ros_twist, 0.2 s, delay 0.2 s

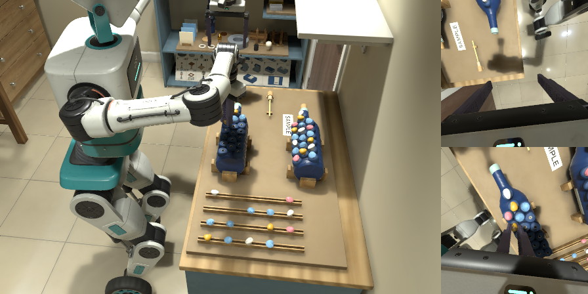R 420 29 152, 1 0 -100, 72 -70 1, 17. L 430 383 254, 0 0 -100, -99 12 0, 128. Base. Camera 385 -976 988, 1 72 -69, 100 -1 0

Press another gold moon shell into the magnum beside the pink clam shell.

right_twist: {linear: {x: 0.000, y: -0.001, z: 0.003}, angular: {x: 0.03, y: 0.00, z: 0.00}}
right_gripper: {position: 0.032}
left_twist: {linear: {x: 0.000, y: 0.000, z: 0.000}, angular: {x: 0.00, y: 0.00, z: 0.00}}
left_gripper: {position: 0.128}
cmd_vel: {linear: {x: 0.000, y: 0.000}, angular: {z: 0.00}}
